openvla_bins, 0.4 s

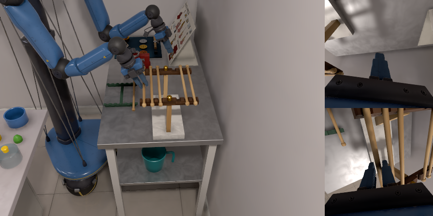R -88 -111 1270, 44 65 62, 90 -36 -25, 19. L 43 -318 1513, 42 77 48, 36 -62 69, 0. Base. Camera 989, 1 -74 -67

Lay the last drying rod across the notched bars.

125 125 126 128 128 128 70 128 128 128 128 128 128 0 128 128 128
